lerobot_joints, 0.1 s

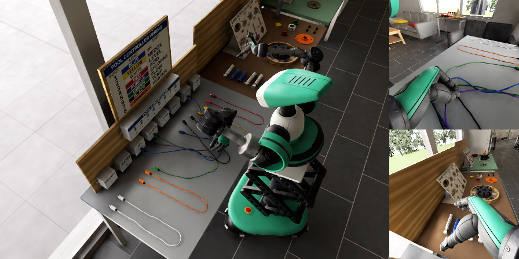R joints 149 86 -111 133 -128 103 -42, 495 -399 264, 70 1 -71, 0 -100 0, 96, tips 15 -12 123, 21 106 124, 4 106 125, -13 107 122, -28 104 102. L joints 130 14 -129 119 -70 102 60, 374 178 32, 40 46 -79, 74 -67 -1, 0, tips 15 -40 125, 17 -52 126, 7 -44 72, -9 -41 64, -21 -39 58. Torso joints 160. Base. Camera -14 975 1353, 32 -52 -79, -85 -53 0
{"right_j1.pos": 149.0, "right_j2.pos": 86.4, "right_j3.pos": -111.1, "right_j4.pos": 132.5, "right_j5.pos": -128.3, "right_j6.pos": 102.8, "right_j7.pos": -41.6, "right_grip.pos": 100, "right_thumb_x.pos": 15.0, "right_thumb_y.pos": -12.1, "right_thumb_z.pos": 123.0, "right_index_x.pos": 21.1, "right_index_y.pos": 105.7, "right_index_z.pos": 124.2, "right_middle_x.pos": 4.0, "right_middle_y.pos": 106.4, "right_middle_z.pos": 125.3, "right_ring_x.pos": -12.5, "right_ring_y.pos": 106.8, "right_ring_z.pos": 121.6, "right_little_x.pos": -28.2, "right_little_y.pos": 104.4, "right_little_z.pos": 102.2, "left_j1.pos": 129.8, "left_j2.pos": 13.7, "left_j3.pos": -129.1, "left_j4.pos": 118.7, "left_j5.pos": -70.4, "left_j6.pos": 101.6, "left_j7.pos": 60.5, "left_grip.pos": 0, "left_thumb_x.pos": 15.3, "left_thumb_y.pos": -40.2, "left_thumb_z.pos": 125.2, "left_index_x.pos": 16.6, "left_index_y.pos": -52.2, "left_index_z.pos": 125.8, "left_middle_x.pos": 6.6, "left_middle_y.pos": -44.1, "left_middle_z.pos": 71.9, "left_ring_x.pos": -9.5, "left_ring_y.pos": -40.6, "left_ring_z.pos": 64.0, "left_little_x.pos": -20.9, "left_little_y.pos": -38.9, "left_little_z.pos": 57.6, "t1.pos": 160.0, "forward.pos": 0.0, "left.pos": 0.0, "turn_left.pos": 0.0}

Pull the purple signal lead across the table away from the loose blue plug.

{"right_j1.pos": 149.0, "right_j2.pos": 86.5, "right_j3.pos": -111.1, "right_j4.pos": 132.6, "right_j5.pos": -128.3, "right_j6.pos": 102.8, "right_j7.pos": -41.6, "right_grip.pos": 100, "right_thumb_x.pos": 14.9, "right_thumb_y.pos": -12.0, "right_thumb_z.pos": 123.1, "right_index_x.pos": 21.1, "right_index_y.pos": 105.6, "right_index_z.pos": 124.3, "right_middle_x.pos": 3.9, "right_middle_y.pos": 106.3, "right_middle_z.pos": 125.3, "right_ring_x.pos": -12.6, "right_ring_y.pos": 106.7, "right_ring_z.pos": 121.6, "right_little_x.pos": -28.2, "right_little_y.pos": 104.3, "right_little_z.pos": 102.2, "left_j1.pos": 129.0, "left_j2.pos": 10.6, "left_j3.pos": -126.9, "left_j4.pos": 118.9, "left_j5.pos": -68.8, "left_j6.pos": 101.9, "left_j7.pos": 62.7, "left_grip.pos": 0, "left_thumb_x.pos": 16.1, "left_thumb_y.pos": -56.7, "left_thumb_z.pos": 119.2, "left_index_x.pos": 19.4, "left_index_y.pos": -37.7, "left_index_z.pos": 119.9, "left_middle_x.pos": 6.6, "left_middle_y.pos": -44.1, "left_middle_z.pos": 68.9, "left_ring_x.pos": -9.5, "left_ring_y.pos": -40.6, "left_ring_z.pos": 61.0, "left_little_x.pos": -19.9, "left_little_y.pos": -38.9, "left_little_z.pos": 54.7, "t1.pos": 160.0, "forward.pos": 0.1, "left.pos": 0.0, "turn_left.pos": 0.0}
